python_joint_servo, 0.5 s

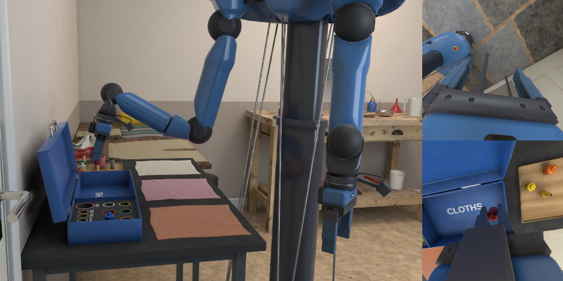R joints 52 7 112 2 -104 -8, 354 -548 122, 18 -17 -97, -68 -73 1, 23. L joints 17 3 108 0 -111 -106, 430 320 72, 0 0 -100, 100 0 0, 94. Torso joints 731. Base. Camera 1352 588 455, -82 -54 -18, -56 83 3
right.servo_j([0.900, 0.118, 1.954, 0.034, -1.823, -0.142])
right.gripper.move(0.023)
left.servo_j([0.290, 0.051, 1.892, 0.000, -1.944, -1.858])
left.gripper.move(0.094)
torso.move(0.731)
base.move(0.000, 0.000, 0.000)

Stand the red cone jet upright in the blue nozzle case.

right.servo_j([0.582, 0.080, 1.999, -0.041, -1.832, 0.146])
right.gripper.move(0.018)
left.servo_j([0.290, 0.052, 1.891, 0.001, -1.943, -1.858])
